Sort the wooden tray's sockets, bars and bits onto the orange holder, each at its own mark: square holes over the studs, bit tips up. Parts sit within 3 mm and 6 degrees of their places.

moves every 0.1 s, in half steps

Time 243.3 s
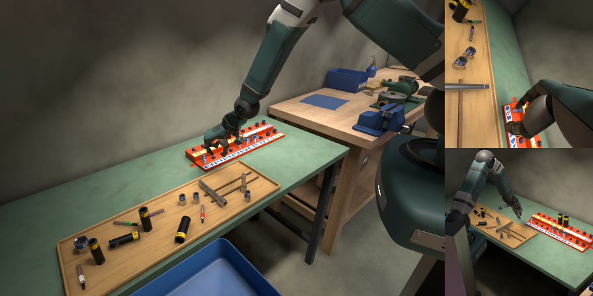C529 R493608437508596527404500528017t515524624i515570625m507544574e555480390

R550496429500494500500
R553498425500492498500
R554498422500492498500
R554504420500492500500
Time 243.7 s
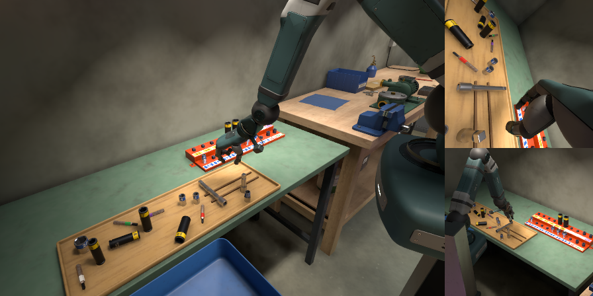C529 R504607422507596528403500523017t515524624i515570625m507544574e558474384

R554512422500492500500
R551524427500490500500
R545534435500490500500
R532546452
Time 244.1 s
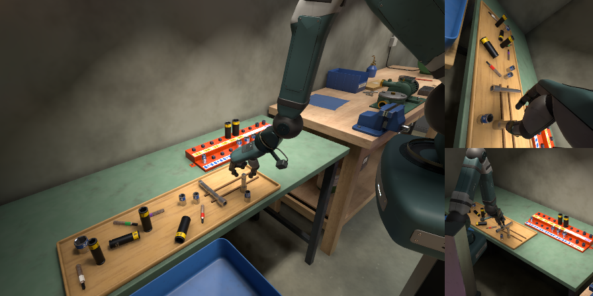C529 R515611407504596529401500517017t515524624i515570625m507544574e557473381

R518550471500496498500
R507540486
R503526495
R502512498
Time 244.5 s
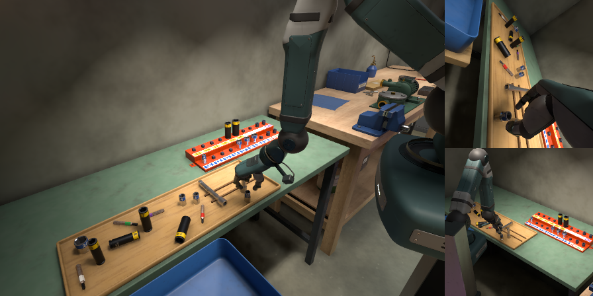C529 R517619403505596529401500515017t515524624i515570625m507544574e551480383

R502504498
hold
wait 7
R502494500498504500500t500503500i500499500
R502490500495508503500t501507499i501495499m500500499
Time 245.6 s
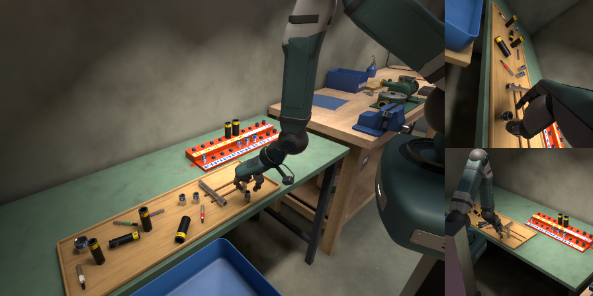C529 R517619403505596528401500516017t515525624i515569625m507544574e551480383

R502490500493510504500t500502500i500499500m500500501
R502496500492510502500t500505499i500496499m500500499
R500498502492510502500t499497501i499501501m500500501
R500498502493512504500
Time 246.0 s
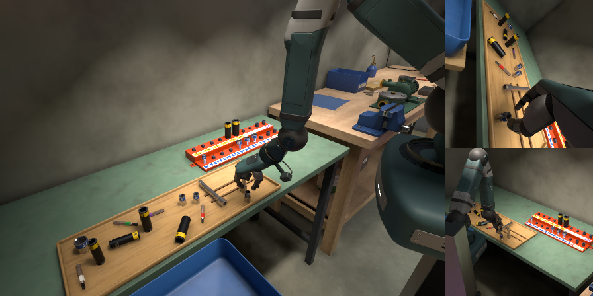C529 R517618403505597522403500523011t515529624i516566625m507543573e552478383

R502498502493512504500
R502500500492510502500t500498500
R500500500492510502500
R500500502493512504500
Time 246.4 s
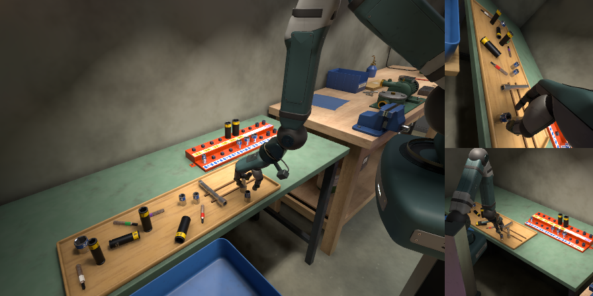C529 R517618403505598517405500530015t515526625i515568626m507543574e553478383

R502502502493514504500
R502502502490514502500
R502504502490514502500
R502508500491514504500
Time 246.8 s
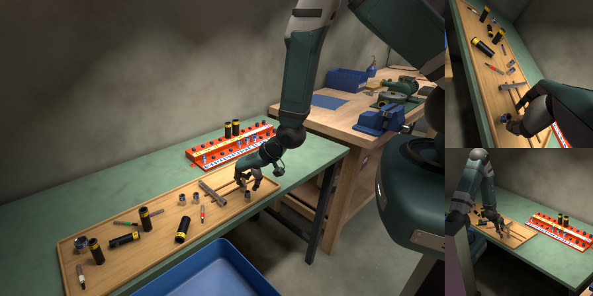C529 R517618404504599509409500541015t515525625i515568626m507543574e553478384

R502516500493512504500
R502524502494510501500
R502526500496506501500
R502522500
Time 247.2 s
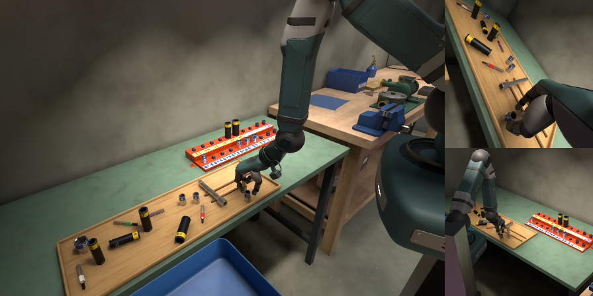C529 R517623404503600504412501547016t515525625i515568626m507543574e551482386

hold
R504504499
hold
R502502498
Rt500506500i500494500
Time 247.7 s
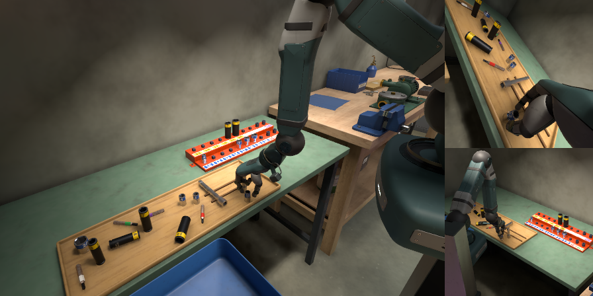C529 R517624404503600504412500547016t515525625i515568626m507543574e550483387

hold
Rt500506500i500493500
Rt501506500i501493500
Rt500505500
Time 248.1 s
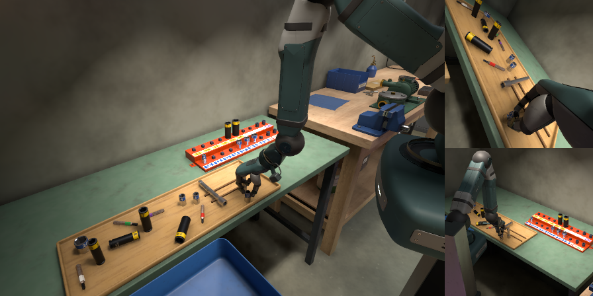C529 R517624404503600504412500547006t515531625i515562626m507543574e550483387

Rt501503499i501495499m500500499
Rt501506497i501493497m500500497
hold
Rt500510498i501491498m500500497
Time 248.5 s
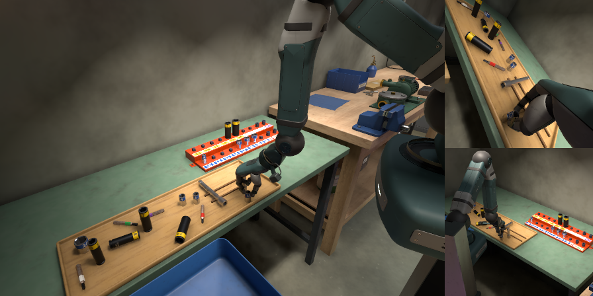C529 R517624404503600504412500547006t515531624i516560626m507544572e550483387

Rm500500497
hold
Rt501509498m500500497
hold
Rm500500497
hold
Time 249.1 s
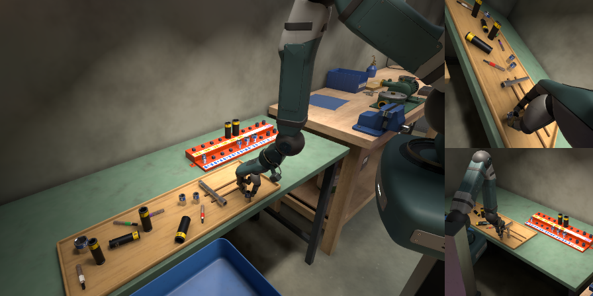C529 R517624404503600504412500547005t515532625i515560627m507544567e550483387

hold
R500502500
hold
hold
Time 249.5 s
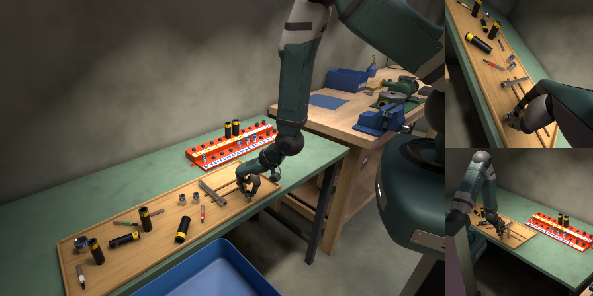C529 R517624404503600504412500547005t515532625i515560626m507544566e550483387

hold
R502504498507488496500
R501506496515476495500
R501506494519472494500
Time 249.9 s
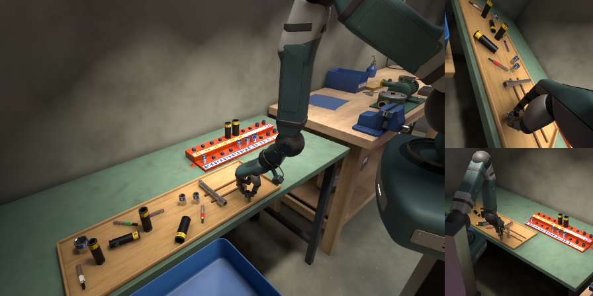C529 R517624404504599512407500537005t516532625i515560626m507544566e549484387

R501506494519472494500
R501506494519472494500
R501506494519472494500
R501506494520472496500
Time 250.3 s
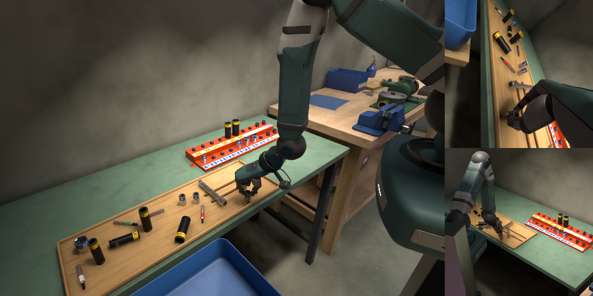C529 R517625403505596526402500518005t516532625i515560627m507544566e548484386

R503506493520474498500
R503508495514484499500
hold
hold
